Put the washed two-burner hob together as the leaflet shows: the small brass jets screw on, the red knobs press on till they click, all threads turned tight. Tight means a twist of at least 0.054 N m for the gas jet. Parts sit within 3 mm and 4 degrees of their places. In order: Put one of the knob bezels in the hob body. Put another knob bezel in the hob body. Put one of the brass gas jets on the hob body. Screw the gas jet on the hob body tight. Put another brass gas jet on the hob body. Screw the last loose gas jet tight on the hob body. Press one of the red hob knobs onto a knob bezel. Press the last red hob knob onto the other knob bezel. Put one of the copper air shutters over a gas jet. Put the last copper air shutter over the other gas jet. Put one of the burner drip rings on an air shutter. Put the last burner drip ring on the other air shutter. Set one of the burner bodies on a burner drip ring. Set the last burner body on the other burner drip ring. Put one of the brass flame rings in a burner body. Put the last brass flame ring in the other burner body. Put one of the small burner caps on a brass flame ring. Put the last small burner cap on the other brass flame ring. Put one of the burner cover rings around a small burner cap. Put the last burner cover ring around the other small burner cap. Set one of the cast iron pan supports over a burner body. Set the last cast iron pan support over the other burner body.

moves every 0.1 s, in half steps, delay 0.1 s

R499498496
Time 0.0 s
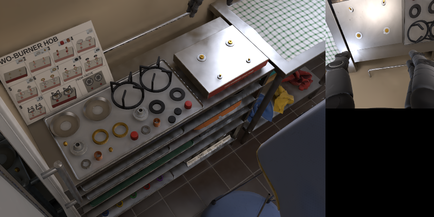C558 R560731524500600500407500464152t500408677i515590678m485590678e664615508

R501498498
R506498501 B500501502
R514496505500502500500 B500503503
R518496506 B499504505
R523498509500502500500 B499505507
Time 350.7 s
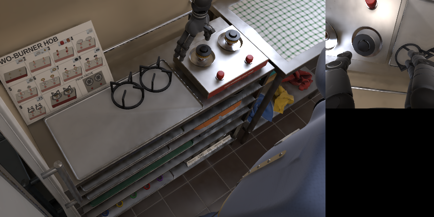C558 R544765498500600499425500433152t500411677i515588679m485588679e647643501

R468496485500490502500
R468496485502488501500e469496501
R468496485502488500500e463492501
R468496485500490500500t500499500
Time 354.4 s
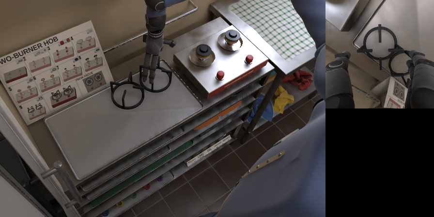C558 R502776483500600500472500404152t500408676i515591678m485590678e600645498

R501526496
R501520496
R501516496
R501510498
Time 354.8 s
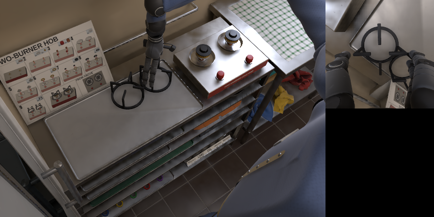C558 R503782482500600500472500404152t500408676i515591678m485590678e599649498

R501506498
hold
R499498496
Rt500505500i500495500m500496500
Rt500512500i500488500m500488500
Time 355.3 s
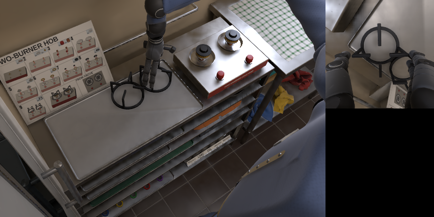C558 R503784482500600500472500404152t500408676i515591678m485590678e599650498

Rt500512500i500488500m500488500
Rt500501500i500500501m500500501
Rt500505504i500497503m500500502
Rt500512505i500490504m500495503
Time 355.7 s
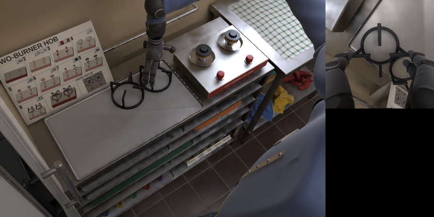C558 R503784482500600500472500404147t500415676i515585678m485582679e599650498

Rt500516505i500487504m500489503
R499494496t500516503i500487503m500490502
R499488496i500486503
R499478496i500485503
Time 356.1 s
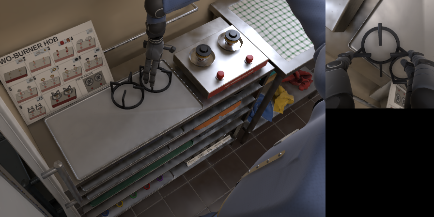C558 R503784482500600500472500404139t500418679i515585679m485573682e599650498

R501468498i500481504m500498500e504482499
R501464498i500479504m500498499
R501464496
R499474496
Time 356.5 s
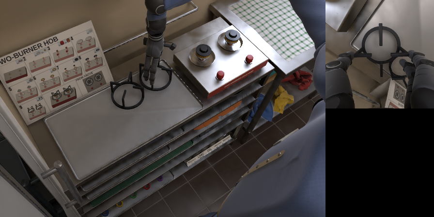C558 R503779482500600500472500404136t500419678i515586678m485569682e599647498

hold
hold
hold
hold
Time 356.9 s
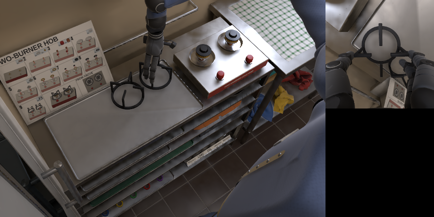C558 R503777482500600500472500404136t500419678i515585678m485569681e600645498

R501484498
R504470499500498500500
R509446502
R518428506
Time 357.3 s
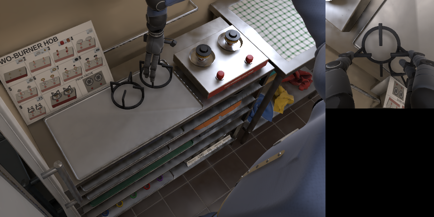C558 R503775483500600500472500404136t500419678i515585678m485569681e601644498

R537416518e552456504
R558414527e571456506
R575422538e586464506
R582434540e590474505
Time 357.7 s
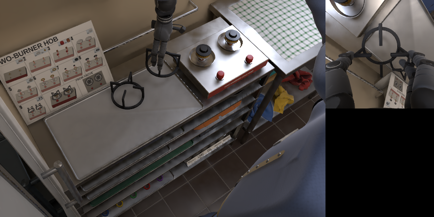C558 R512758487499600500473500404136t500419678i515586678m485569681e612636499

R589448547e596482504
R594456548e597488501
R596466549t500513502i500479505e597496500
R596472549e596502498
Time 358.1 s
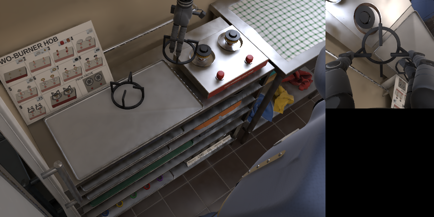C558 R529749496499600500473500404136t500419678i515586678m485569681e633631499

R598480549500500498500e598508495
R598484549e595510492
R600488550e590512489
R600492550e589518487
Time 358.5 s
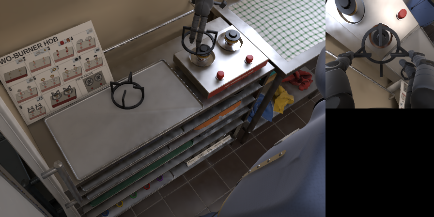C558 R552745509499600500473499404136t500419678i515585678m485569681e654632498

R598498549e585522486
R598502549e585528484
R598506550e576526482
R598514549e573528480
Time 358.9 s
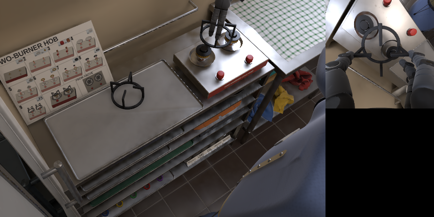C558 R573746520499600499473499404136t500419678i515585678m485569681e674636495

R594524548e566534482
R582534540e554536485
R554546526e529528493
R523550509e504520501
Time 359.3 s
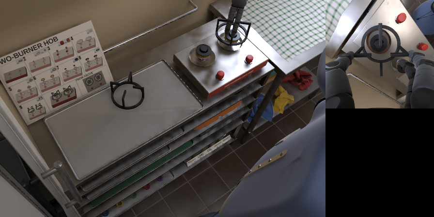C558 R591754530499600499473499404136t500419678i515585678m485569681e688643490

R504540499501498498500e495510503
R499522496
R499504496t500512502i500478504m500499500
hold
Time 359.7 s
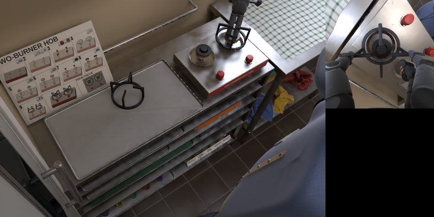C558 R593762530500600499474499403136t500419678i515585678m485569681e689645491

R501494496
hold
hold
hold
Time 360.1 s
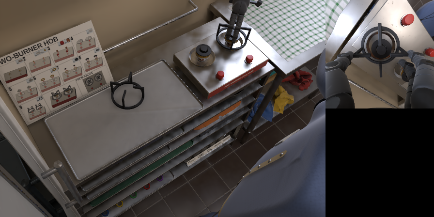C558 R593762530500600500474500404136t500417677i515584678m485568681e689645491

hold
R499492496
hold
hold
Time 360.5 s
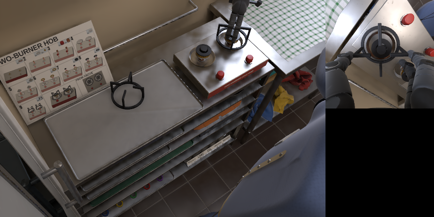C558 R593762530500600500474500404136t500417677i515584678m485568681e689645491

hold
R499502494500502502500
R500512492503502503500
R502518491
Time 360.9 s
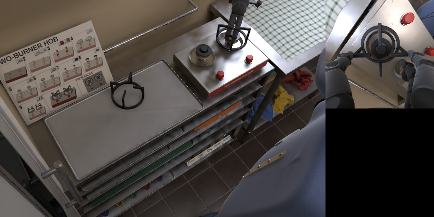C558 R592763530499600500473500404136t500417677i515584678m485568681e689646491

R501516494
R499514496
R499512496
R499508496
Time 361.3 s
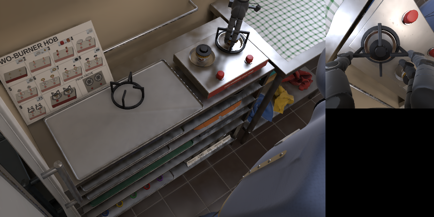C558 R593768530499600501473500404136t500417677i515584678m485568681e689648491

R501504496
hold
hold
hold
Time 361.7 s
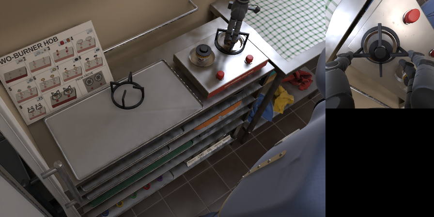C558 R593770530499600501473500404136t500417677i515584678m485568681e689648491

R500496498
hold
R500498498t500507502i500490503
Rt500499500i500499500
Rt500498500i500501500m500502500
Rt500497500i500502500m500503500
Rt500496500i500503501m500505501
Rt500493500i500504501m500513500
R501496496t500494500m500515499
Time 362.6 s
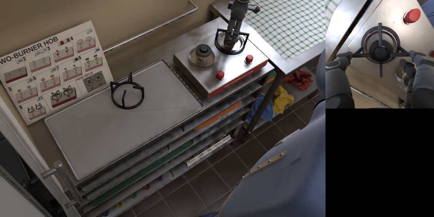C558 R593770530499600501473500404143t500414677i515588677m485571681e689649491

Rm500513497
Rm500508497
Rm500505498
hold
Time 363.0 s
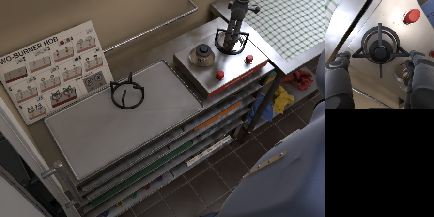C558 R593770530499600501473500404152t500408677i515591678m485587679e689649491

hold
hold
hold
R501496496
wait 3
R501486498
R497476497
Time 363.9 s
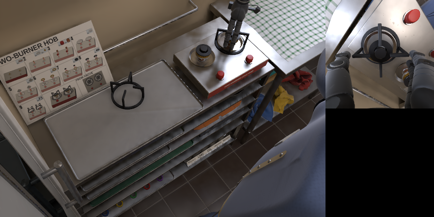C558 R593770529499600501473500404152t500408677i515591678m485590678e689649491

R483466488
R463462474e475478508
R437470460
R413482447
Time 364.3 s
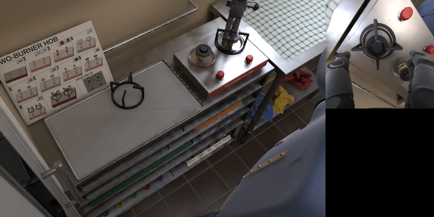C558 R588763527498600501473501404152t500408677i515591678m485590678e688646491

R403494439
R402494441e415484524
R406496440498500500500e411482521
R406496440e414486519
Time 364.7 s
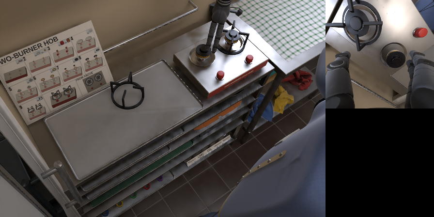C558 R568762515499600501473501404152t500408677i515591678m485590678e671642496

R403500439e412496517
R404498441e409494514
R404498441e406494510
R404500441e401500507
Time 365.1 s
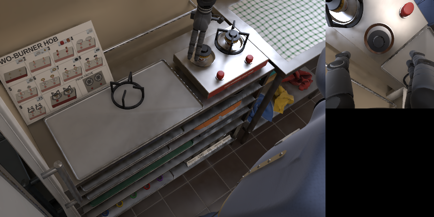C558 R547763503499600501473500404152t500408677i515591678m485590678e651639500

R404502441e404498504
R404502441
R406502440
R405502438
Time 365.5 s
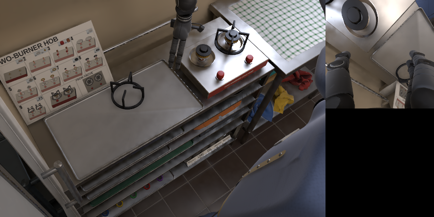C558 R527764491500600501473500404152t500408677i515591678m485590678e630637501

R403504439e399506489
R404506441e395504484
R404506441e399506481
R404506441
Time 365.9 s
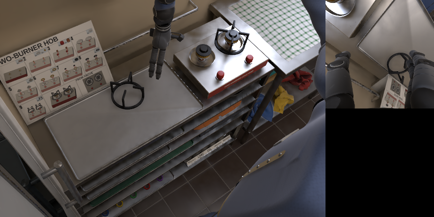C558 R507765479500600500473500404152t500408677i515591678m485590678e608638498

R404508441
R406510442500500500500
R408514442e404518467
R410516443e407518465
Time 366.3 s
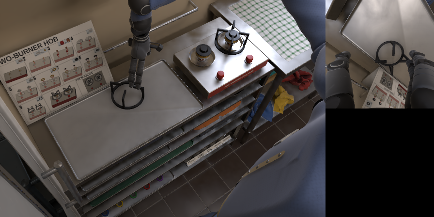C558 R489768469500600500473500404152t500408677i515591678m485590678e586640493

R425518452e425520469
R447522465
R473524482
R492518492
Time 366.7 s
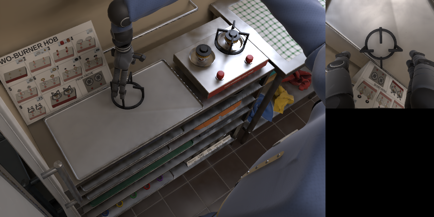C558 R472773459500600500473500404152t500408677i515591678m485590678e569644486

R501510498
R501502498
hold
hold
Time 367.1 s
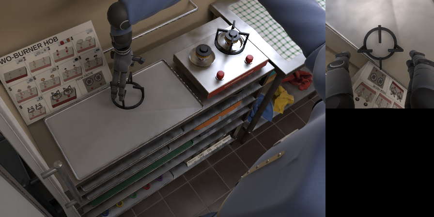C558 R472775459500600500473500404152t500408677i515591678m485590678e568646486

R499510496
R499522496
R501530496500498500500
R499526496
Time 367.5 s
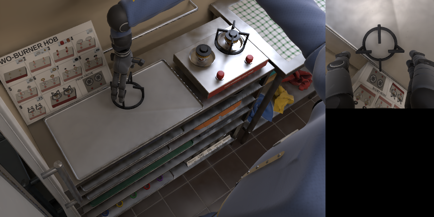C558 R472778459500600500473500404152t500408677i515591678m485590678e567648485

R499522496
R499516496
R501510498
R501504498
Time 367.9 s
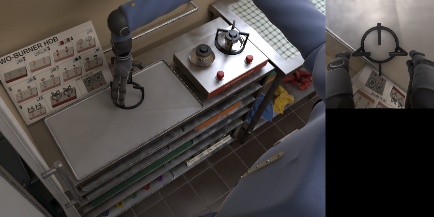C558 R472783459500600500474500404152t500408677i515591678m485590678e567651485

hold
R499498496
Rt500509500i500491500m500492500
Rt500512500i500488500m500488500
Ri500489499
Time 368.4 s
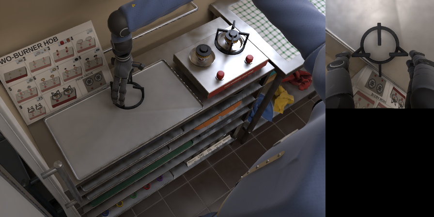C558 R472784459500600500474500404152t500408677i515591678m485590678e567652485

Rt500501501i500501501m500503500
Rt500505504i500496504m500501502
Rt500512505i500490505m500495503
R501496498t500514505i500488504m500490503
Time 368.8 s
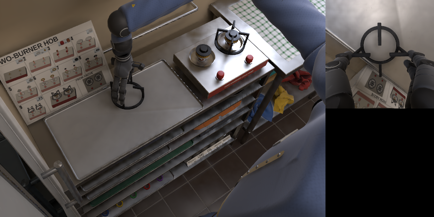C558 R472784459500600500474500404147t500414677i515585678m485582679e567652485

R501492496t500515503i500486503m500490502
R499484496
R499474496i500485503e500484498
R500466498i500481504m500498500
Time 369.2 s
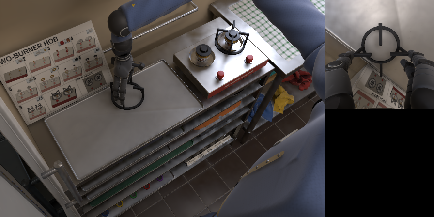C558 R472783459500600500474500404139t500418679i515585679m485573682e567652485

R501464498t500512502i500480504m500498500
R501470498
hold
hold
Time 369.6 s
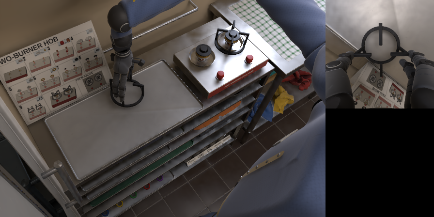C558 R472777459499600500474500404137t500419678i515585678m485570682e568647486

R499496496
hold
hold
R501484498
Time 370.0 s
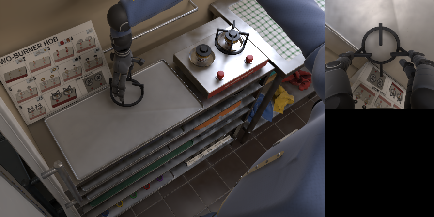C558 R471777459500600500474500404136t500419678i515585678m485570682e568647485

R506472499
R516454506
R530440513
R549432523
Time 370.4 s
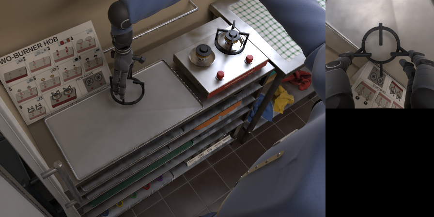C558 R473773460499600500474500404136t500419678i515586678m485570682e570645486

R566432534t500513502i500479504m500499499e570460524
R577438539e580462526
R582444542e584468525
R584454544e588476524
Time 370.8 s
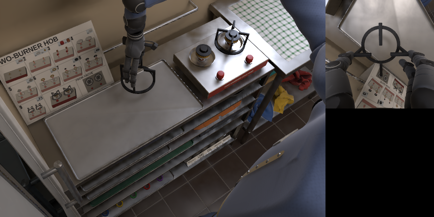C558 R486760467499600500474500404136t500418678i515585678m485569681e585636491

R584458544e590482522
R587462545e591486519
R589466547e592488517
R591470546e592490513
